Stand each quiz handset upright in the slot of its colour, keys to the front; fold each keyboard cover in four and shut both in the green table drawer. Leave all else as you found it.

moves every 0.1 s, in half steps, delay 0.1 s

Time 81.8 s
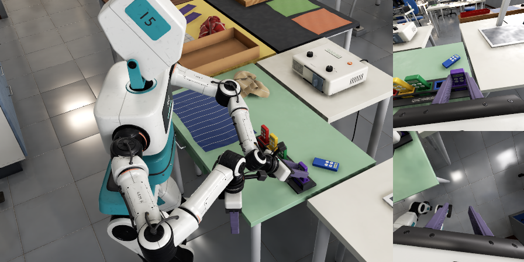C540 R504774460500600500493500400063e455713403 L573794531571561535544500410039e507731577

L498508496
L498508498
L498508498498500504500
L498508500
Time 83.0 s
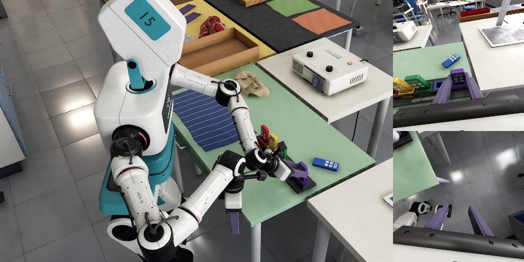C540 R504774460500600500493500400063e455713403 L573794531571562534544500410039e507731578

hold
L496506508
L499506510
L499508512
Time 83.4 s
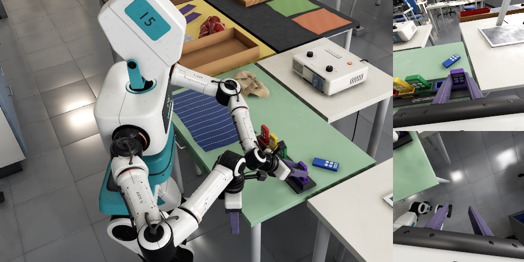C540 R504774460500600500493500400063e455713403 L573794531571562534544499410039e508731578

L501508514
L501508516
L503508518
hold
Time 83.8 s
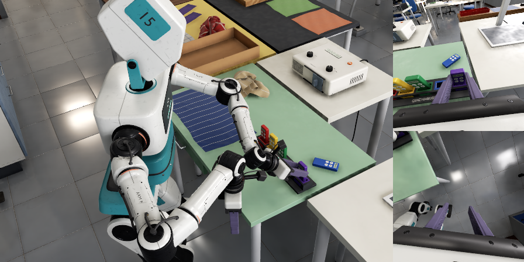C540 R504774459500600500493500400063e455713403 L573794531571563533543498410039e508731579

L505506516504498502500
L505506514504500502500
L503508510
L502506506504500502500
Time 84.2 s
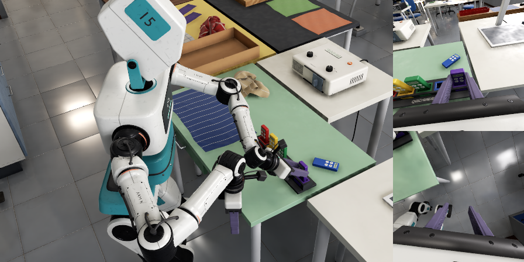C540 R504774459500600500493500400063e455713403 L573794531571563532542498409039e508731580

L502506504502502502500
L500506504
hold
L500506502
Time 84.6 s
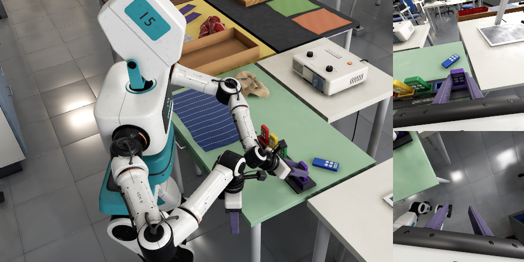C540 R504774460500600500494500400063e455713403 L573794531571563532542500409039e508731580

hold
hold
L502508504
L504506506
L506506504
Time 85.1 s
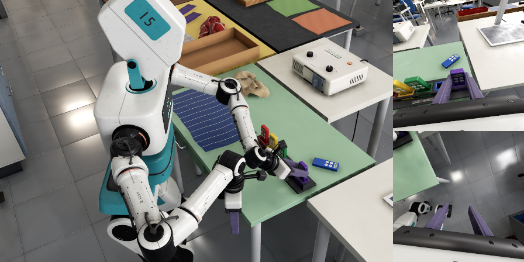C540 R504774460500600500494500400063e455713403 L573794531571563532541500409039e508731579

hold
L508506506
L510506505
L512506503
